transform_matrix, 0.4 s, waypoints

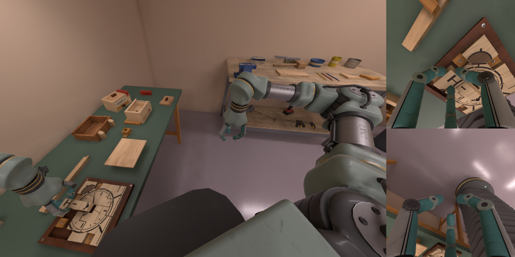R 406 -346 170, 0 0 -100, -93 37 0, 39, tips 0 -25 146, 20 11 147, -30 17 147. L 433 356 60, -3 2 -100, 70 -72 -3, 29, tips 0 19 146, 16 -10 148, -25 -14 147. Base. Camera 101 -32 607, 66 -28 -70, -39 -92 0
right matrix: -0.371 -0.928 0.000 0.406 -0.928 0.371 0.000 -0.346 0.000 0.000 -1.000 0.170; gripper: 0.039; thumb: 0.000 -0.025 0.146; index: 0.020 0.011 0.147; middle: -0.030 0.017 0.147
left matrix: 0.716 0.697 -0.030 0.433 0.698 -0.716 0.017 0.356 -0.010 -0.033 -0.999 0.060; gripper: 0.029; thumb: 0.000 0.019 0.146; index: 0.016 -0.010 0.148; middle: -0.025 -0.014 0.147
base: 0.000 0.000 0.000

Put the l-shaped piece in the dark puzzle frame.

right matrix: -0.371 -0.928 0.000 0.405 -0.928 0.371 0.000 -0.346 0.000 0.000 -1.000 0.170; gripper: 0.038; index: 0.019 0.012 0.148; middle: -0.030 0.018 0.147
left matrix: 0.717 0.696 -0.028 0.433 0.697 -0.717 0.017 0.356 -0.008 -0.032 -0.999 0.054; gripper: 0.014; thumb: 0.000 0.012 0.144; index: 0.006 -0.004 0.143; middle: -0.015 -0.008 0.143
